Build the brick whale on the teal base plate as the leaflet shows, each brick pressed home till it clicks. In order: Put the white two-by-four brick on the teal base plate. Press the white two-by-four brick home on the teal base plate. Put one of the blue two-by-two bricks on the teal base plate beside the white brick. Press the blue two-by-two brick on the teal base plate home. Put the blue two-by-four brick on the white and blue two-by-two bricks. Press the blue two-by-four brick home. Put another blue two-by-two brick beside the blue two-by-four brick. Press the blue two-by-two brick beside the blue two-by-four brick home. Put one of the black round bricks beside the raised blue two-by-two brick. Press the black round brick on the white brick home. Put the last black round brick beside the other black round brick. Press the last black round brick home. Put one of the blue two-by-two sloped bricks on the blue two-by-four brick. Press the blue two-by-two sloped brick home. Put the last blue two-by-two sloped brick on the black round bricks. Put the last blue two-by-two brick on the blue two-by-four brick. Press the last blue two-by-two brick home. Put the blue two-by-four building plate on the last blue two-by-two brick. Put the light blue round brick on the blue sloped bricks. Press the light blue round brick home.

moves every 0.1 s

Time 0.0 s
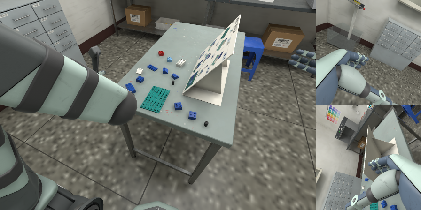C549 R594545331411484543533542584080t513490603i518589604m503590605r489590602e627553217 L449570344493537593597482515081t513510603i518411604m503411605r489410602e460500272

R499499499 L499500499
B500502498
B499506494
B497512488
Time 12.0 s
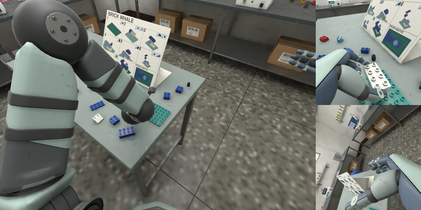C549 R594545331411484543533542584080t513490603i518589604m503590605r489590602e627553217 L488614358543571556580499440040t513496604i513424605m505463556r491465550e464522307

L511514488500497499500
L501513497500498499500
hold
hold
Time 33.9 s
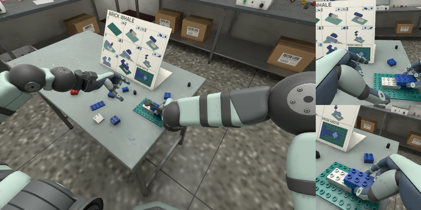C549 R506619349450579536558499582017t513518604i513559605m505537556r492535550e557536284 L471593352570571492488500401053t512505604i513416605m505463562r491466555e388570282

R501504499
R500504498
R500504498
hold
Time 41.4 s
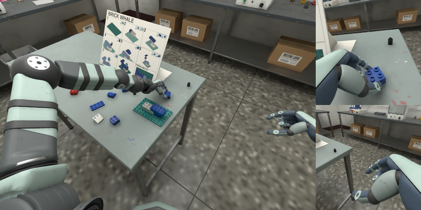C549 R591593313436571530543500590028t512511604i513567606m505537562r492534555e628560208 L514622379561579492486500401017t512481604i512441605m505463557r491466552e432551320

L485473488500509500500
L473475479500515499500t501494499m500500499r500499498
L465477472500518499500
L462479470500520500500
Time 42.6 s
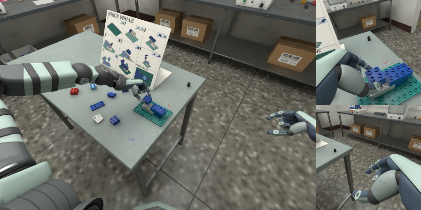C549 R591593313436571530543500590028t512511604i513567606m505537562r492534555e628560208 L490612360551579466444500417017t513481604i512441605m505463556r491465550e409547305

L500500499
L502503498
L504507498500501499500
L504511498
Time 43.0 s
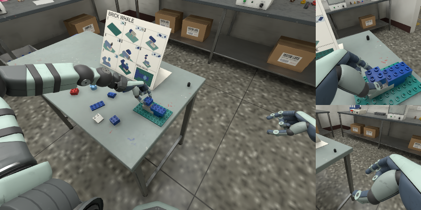C549 R591593313436571530543500590028t512511604i513567606m505537562r492534555e628560208 L492614360551578465443501418017t513481604i512441605m505463556r491465550e409548306

L503513498
L502510498501500500500
L501505497
L501502498
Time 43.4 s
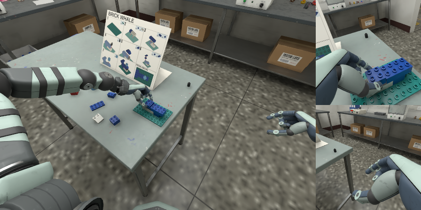C549 R591593313436571530543500590028t512511604i513567606m505537562r492534555e628560208 L493618359551579466443501418017t513481604i512441605m505463556r491465550e410549307

L500503499
L500504499
L499504499
L499503499t499495500i501506499r500500499
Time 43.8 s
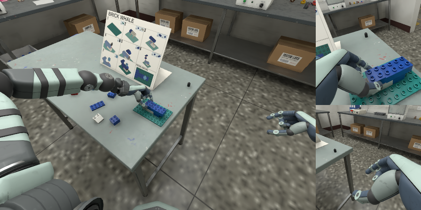C549 R591593313436571530543500590028t512511604i513567606m505537562r492534555e628560208 L493619360551579466443501418016t513481604i512441605m505463556r491465550e410550308

hold
hold
L499501499t499497499i500503499
L499499498t500500499i500499500r500500501
L499498498
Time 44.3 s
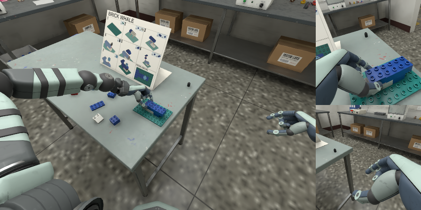C549 R591593313436571530543500590028t512511604i513567606m505537562r492534555e628560208 L493619359551579466443501418018t513482604i513440605m505463556r491465550e410550308

L499497499t500501500i500499500
L500494499t500501500i500499500
L500490499t500502500i500499500
L499488497t500505500i500495500
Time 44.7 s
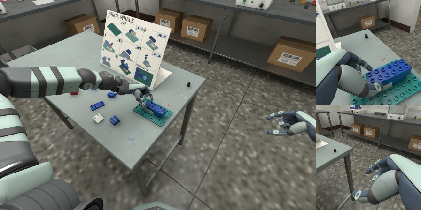C549 R591593313436571530543500590028t512511604i513567606m505537562r492534555e628560208 L493616359551579466443501418020t513484604i513439605m505463556r491465550e410549307

L497489494t500506500i500494500m500500503r500501502
L494493489t500504500m500500505r500501504
L492498485m500500505
L493503487r500500503
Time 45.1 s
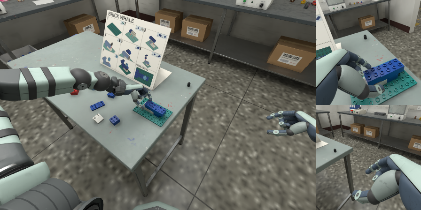C549 R591593313436571530543500590028t512511604i513567606m505537562r492534555e628560208 L490614355551579466443501418027t513488604i513433605m505463561r491466554e406548304

L496506492m500500502
L498509496
L498510498
L498511498
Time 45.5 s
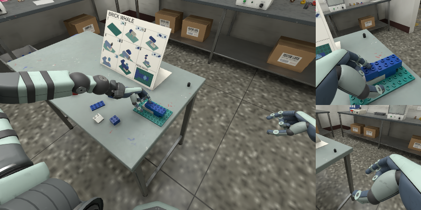C549 R591593313436571530543500590028t512511604i513567606m505537562r492534555e628560208 L490617354552579467443503418028t513488604i514433605m505463562r491466555e405550303

L498512497i499500500
L498511497
hold
hold
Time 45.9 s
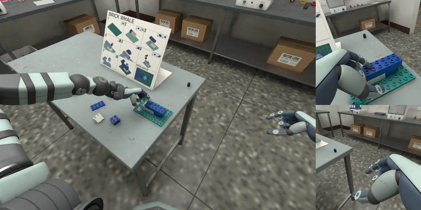C549 R591593314436571530543500590028t512511604i513567606m505537562r492534555e629560209 L489617354553579468443504418028t513488604i515433605m505463562r491466555e405551304

L500501498t500498500i497501500
L502491500497499502500t500495500i498504500
L509484507498493501500e503494501
L517480514499485499500t500499500i500501500
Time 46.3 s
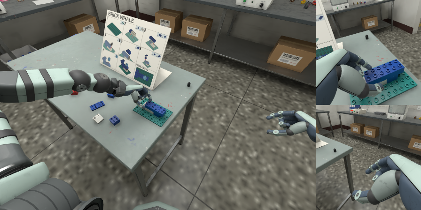C549 R591593313436571530543500590028t512511604i513567606m505537562r492534555e628560208 L492613356554578469449502414022t513485604i513436605m505463562r491466555e405549303

L527488523499479498500t500491499i501509499m500500499r500500499
L536495531499475497500t499500500i500501500m500500501r500500501
L541500536499474498500t500495499i500506499m501500500r500500501
L542501537500473498500t500503501i499497501m500500501
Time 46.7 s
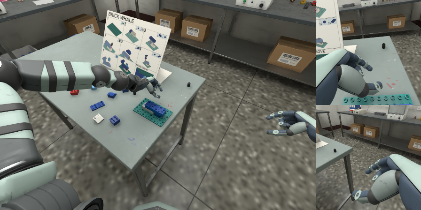C549 R591593313436571530543500590028t512511604i513567606m505537562r492534555e628560208 L507611370564576489482501402016t513481604i513441605m506464562r491466556e417545311

L542501536500473497500
L541500535500473497500
L541500536500473497500t500501500i500499500
L541501536501474498500
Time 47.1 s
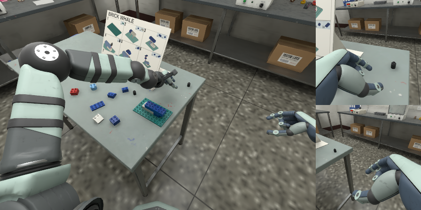C549 R591593313436571530543500590028t512511604i513567606m505537562r492534555e628560208 L525612386567573515520501402020t513484605i513438606m505464563r491466556e442544320

L540506534500475498500
L536511530500476498500
L524517519500482498500
L511520508501489499500
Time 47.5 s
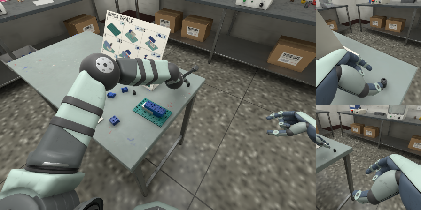C549 R591593313436571530543500590028t512511604i513567606m505537562r492534555e627560208 L538617397562571533547500412020t513484604i513438606m505464563r491466556e468551323

L501514502
hold
hold
hold
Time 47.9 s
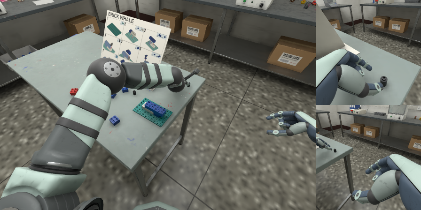C549 R591593313436571530543500590028t512511604i513567606m505537562r492534555e628560208 L539620397562571535549500413020t513484604i513438606m505464563r491466556e472554323

L504505502t500498500i500503500
L508510505t500495500i500506500
L509512505t500495500i500506500
L507510504t500495500i500506500
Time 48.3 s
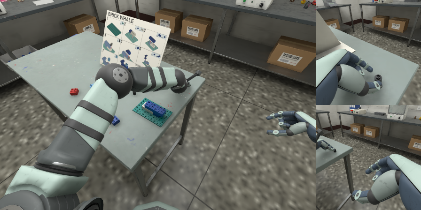C549 R591593313436571530543500590028t512511604i513567606m505537562r492534555e628560208 L542624399561571535549500413013t513479604i513443606m505464563r491466556e475558323

L504507502t500496500i500506500
L502504501t500496500i501506500
Lt500496500i501507500
Lt500496500i501507500
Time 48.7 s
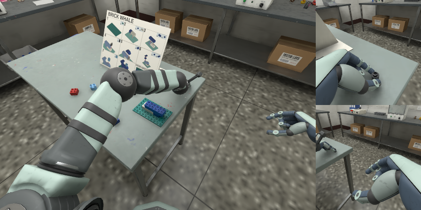C549 R591593313436571530543500590028t512511604i513567606m505537562r492534555e628560208 L543626400561571535549500413006t513475605i513450606m505464563r491466556e477561322

Lt500499500i500505500
L499499499t500495499i500506498m500500499r500500499
Lt500493498i501507497m500500497r500500497
Lt500490497i501507497
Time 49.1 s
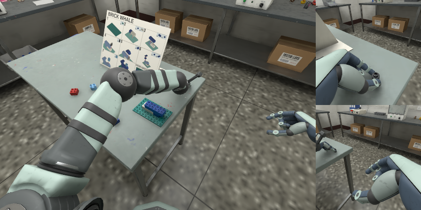C549 R591593313436571530543500590028t512511604i513567606m505537562r492534555e628560208 L543626400561571535549500413005t513475605i513452606m505463561r491466554e478561322

Li501508498m500500497
Lt501491498m500500497r500500498
Li502510497r500500498
hold
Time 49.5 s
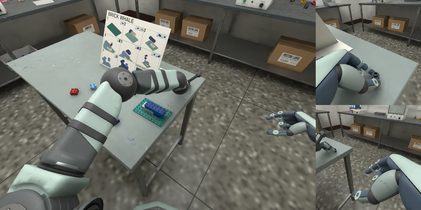C549 R591593313436571530543500590028t512511604i513567606m505537562r492534555e628560208 L543626400561571535549500413005t513475605i513452606m505463558r491466551e478561322

Lm500500497r500500498
L498499499
hold
Li501508497r500499499
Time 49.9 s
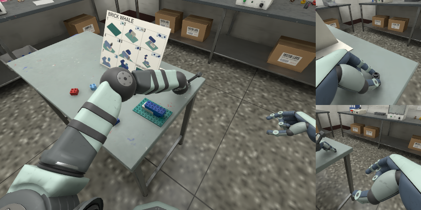C549 R591593313436571530543500590028t512511604i513567606m505537562r492534555e628560208 L543626400561571535549500413005t513475605i514452606m505463555r491466550e477561322

L498492499500501500500
L496480498500504500500
L487474490500510500500e469479504
L473478476500517500500
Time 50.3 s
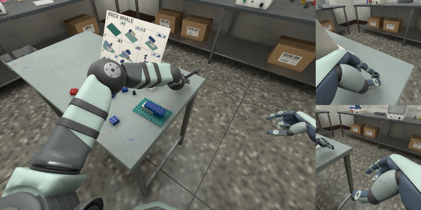C549 R591593313436571530543500590028t512511604i513567606m505537562r492534555e627560208 L540618397564571529540501409005t513475605i514452606m505463555r491465549e471555323

L461483466499521499500
L454485462499524499500
L452487462499526500500
L450488465500527500500
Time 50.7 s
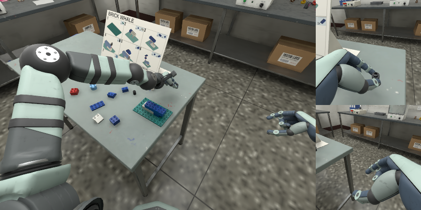C549 R591593313436571530543500590028t512511604i513567606m505537562r492534555e628560208 L524613383570571509512500401005t513475605i514452606m505463555r491465549e441545320

L447489470500529499500
L444491474500530499500
L442492477500530499500
L442493479500529500500
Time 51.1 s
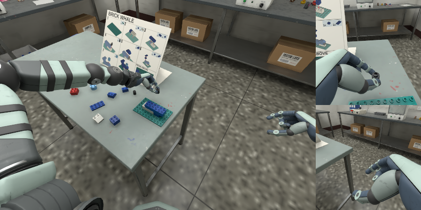C549 R591593313436571530543500590028t512511604i513567606m505537562r492534555e628560208 L499608370567571477467501406005t513475605i514452606m505463555r491465549e416546310

L450498482500527500500
L470509489500521500500
L487515496500513500500
L497510499500506501500
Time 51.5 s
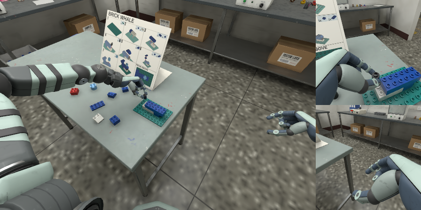C549 R591593313436571530543500590028t512511604i513567606m505537562r492534555e628560208 L488612366558571461444501417005t513475605i514452606m505463555r491465549e410550307

hold
hold
hold
L499500499
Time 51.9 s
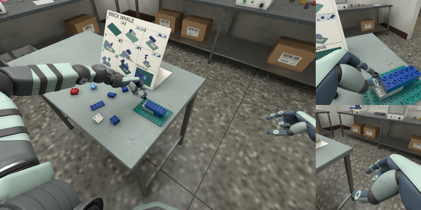C549 R591593313436571530543500590028t512511604i513567606m505537562r492534555e628560208 L487612366558571460443500418005t513475605i514452606m505463555r491465549e410550308

hold
L500501500
hold
hold
hold
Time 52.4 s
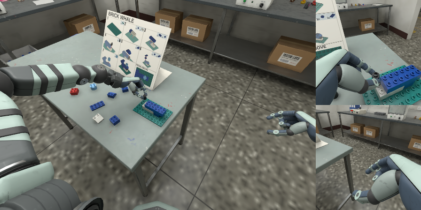C549 R591593313436571530543500590028t512511604i513567606m505537562r492534555e628560208 L487613366558571460443500418005t513475605i514452606m505463555r491465549e411550308

L502503499499500501500t502491498
L503507498498500502500
L503510498
L501511498
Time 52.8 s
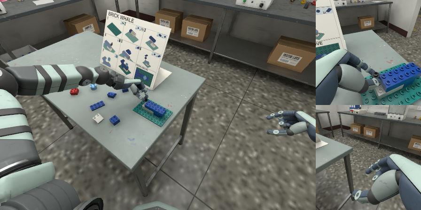C549 R591593313436571530543500590028t512511604i513567606m505537562r492534555e628560208 L489616365556572459443497418005t514475605i514452606m505463555r491465549e412550309

L501508498
L501504498
L502502498
L501502498
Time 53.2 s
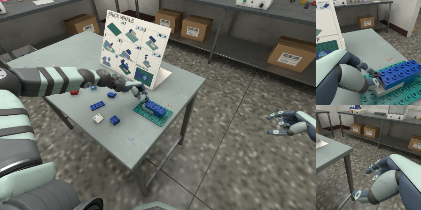C549 R591593313436571530543500590028t512511604i513567606m505537562r492534555e628560208 L489618365556572459443498418005t514475605i514452606m505463555r491465549e413551310

L500502499
L499503499
hold
hold
hold
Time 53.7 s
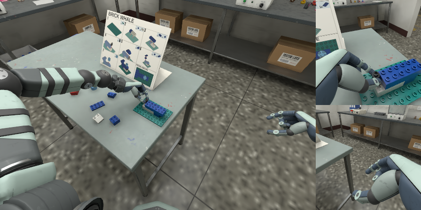C549 R591593313436571530543500590028t512511604i513567606m505537562r492534555e628560208 L489619365557572459443498418005t514475605i514452606m505463555r491465549e413552311

L500500499t500495499i500504499
L500499499t499500500i500500501
L500498498t500501500i500499500
L500497498
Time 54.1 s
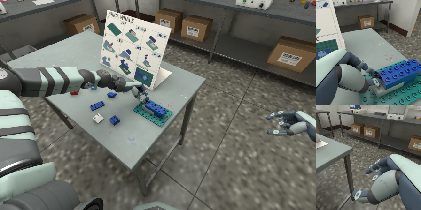C549 R591593313436571530543500590028t512511604i513567606m505537562r492534555e628560208 L489619365556572459443498418007t514476605i514450607m505463555r491465549e413552310

L499493499t500501500i500500499
L499489499t500501500i500499500
L499488497t500505499i499494499
L498490495t499507499i499490499m500499503r500501503
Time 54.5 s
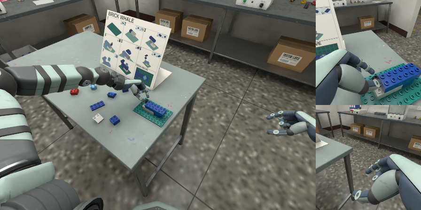C549 R591593313436571530543500590028t512511604i513567606m505537562r492534555e628560208 L489615365556572459443498418009t514478605i513449606m505463555r491465549e412550309

L496494491t499505500m500500504r500501504
L495497488t499502500m500500503r500501505
L496499489t499499500m500500502
L497500493m500500502r500500502e495503497
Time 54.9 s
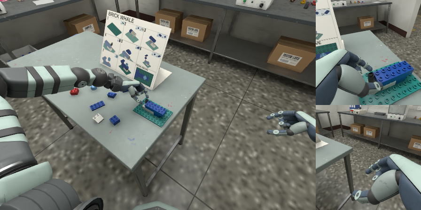C549 R591593313436571530543500590028t512511604i513567606m505537562r492534555e628560208 L488614361556572459443498418018t513482605i513440605m505463559r491466554e409549306

hold
Lm500500502r500500501
Li500501500m500500502
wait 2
Lm500500501
hold
L500498499
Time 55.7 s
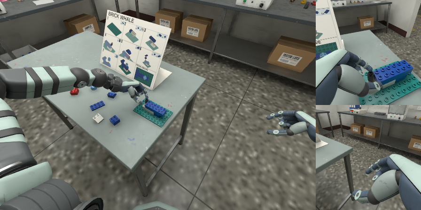C549 R591593313436571530543500590028t512511604i513567606m505537562r492534555e628560208 L487614360556572459443498418016t513481604i513441605m505463562r491466556e408550306

hold
hold
hold
L499502498
L498505498
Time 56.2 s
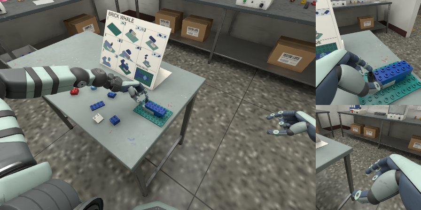C549 R591593313436571530543500590028t512511604i513567606m505537562r492534555e628560208 L487614360556572459443498418016t513481604i513441605m505463562r491466556e408550306

L498507498
L498506498
L498507498
L498507498
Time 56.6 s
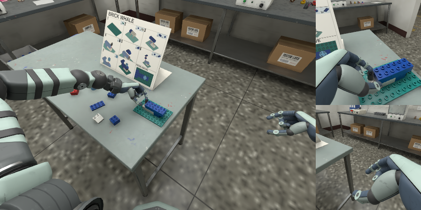C549 R591593313436571530543500590028t512511604i513567606m505537562r492534555e628560208 L487616360557572460443499418016t513481604i513442605m505463562r491466556e408551306

Li499498501
hold
Li498498501
Li498497501
L499505497t500502500i497495500
L500499498i497494500
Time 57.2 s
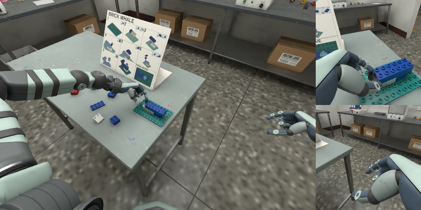C549 R591593313436571530543500590028t512511604i513567606m505537562r492534555e628560209 L487615361557572460443499418016t512481604i513442605m505463562r491466556e408551306

L499492499499499501500i497494500
L496486502500492501500i498495500
L491483505500485500500i501500500
L486488509500479500500i501502500
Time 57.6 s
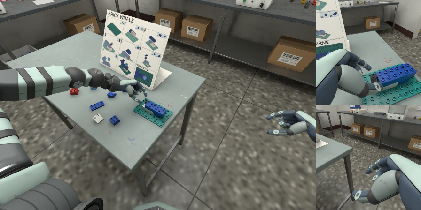C549 R591593313436571530543500590028t512511604i513567606m505537562r492534555e628560208 L485611361561572466453498412020t512483604i511436605m505463562r491466556e404549302

L482496513500475500500
L480501516500474500500
L480501516501474499500
L480501516501473499500i500501500
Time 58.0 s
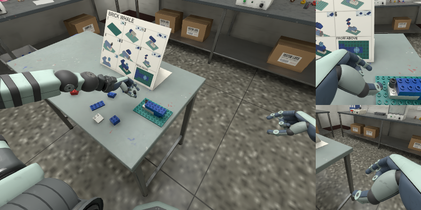C549 R591593313436571530543500590028t512511604i513567606m505537562r492534555e628560208 L478610369569571491488499401020t512483604i512438605m505463562r491466556e399551296

L480501515500473500500
L481501515500473500500e499501499
L482502515501474500500e502500503
L484506515501475500500
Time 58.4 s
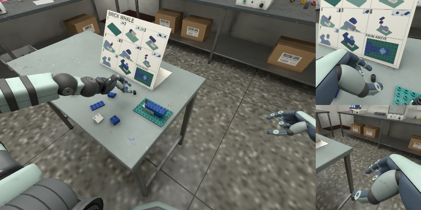C549 R591593313436571530543500590028t512511604i513567606m505537562r492534555e628560208 L469611376568571518527499404019t512483604i512439605m505463562r491466556e397552295

L488511514500477500500
L496518509500483500500
L503521505500490500500
L504514501500495500500
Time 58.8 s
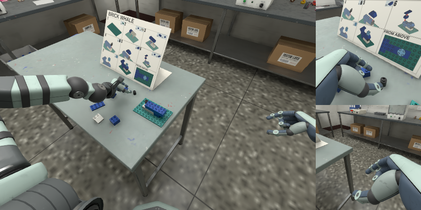C549 R591593313436571530543500590028t512511604i513567606m505537562r492534555e628560208 L467617381562571534549500413019t512483604i512439605m505463562r491466556e404550302

L501505500
hold
hold
L503505502t500498500i500502500
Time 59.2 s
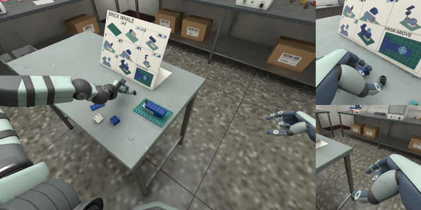C549 R591593313436571530543500590028t512511604i513567606m505537562r492534555e628560208 L467619382561571536551500414019t512483604i512439605m505463562r491466556e405550303

L506510505t500495500i500505500
L508513506i500505500
L507511504t500496500i500506500
L504507502t500496500i500506500
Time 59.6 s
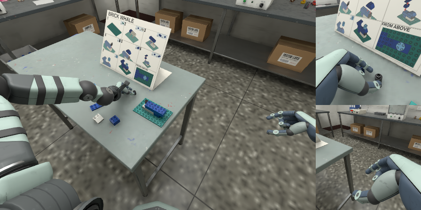C549 R591593313436571530543500590028t512511604i513567606m505537562r492534555e628560208 L470624384561571536551500414012t513478604i513444605m505463562r491466556e409551307

L502503501t500496500i500506500
L501501500t500496500i501506500
Lt500496500i501506500
Lt500496500i501506500
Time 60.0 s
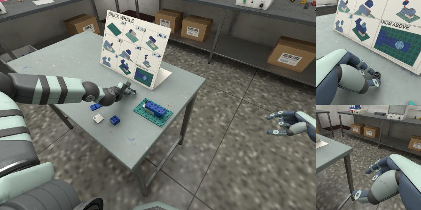C549 R591593313436571530543500590028t512511604i513567606m505537562r492534555e628560208 L471625384561571536551500414005t513475604i513450606m505463562r491466556e410551308

Lt500499499i500502499
Lt501495498i501506497m500500499r500500499
Lm500500497r500500497
L500498499t500494499i501506499
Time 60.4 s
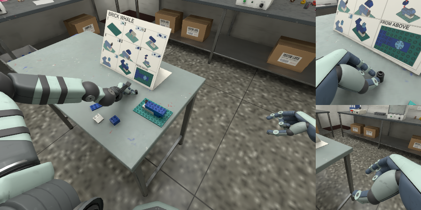C549 R591593313436571530543500590028t512511604i513567606m505537562r492534555e628560208 L471625384561571536551500414000t513471603i514456604m505463561r491466554e410551308

L500488498500501500500i500503500m500500497
L502478495500504500500t499504502i499495502m500500502r500500502
L507474484501511500500t500501501i500498501m500500503
L513476472501519500500t500497501i500501501
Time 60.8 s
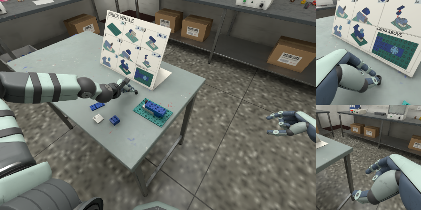C549 R591593313436571530543500590028t512511604i513567606m505537562r492534555e628560208 L472618381563571531545500410000t513471604i514455605m505463561r491466554e407549304

L514481472500519500500t500495500r500500501
L508490485500511500500t500495500
L502498496
Lt500494498i501507498m500500499r500500499
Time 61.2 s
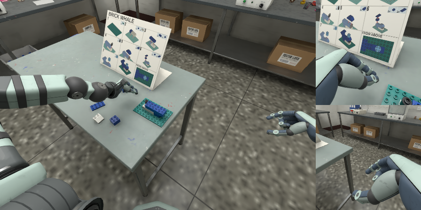C549 R591593313436571530543500590028t512511604i513567606m505537562r492534555e629560208 L477614374568571520528500404000t513467605i514456606m505463562r491466555e402549300

Lt500493497i501509497m500500497r500500497
Lt500495498i501506498
L499496499t501496499i501504499
L499489499t501502500i500497501m500500501r500500501
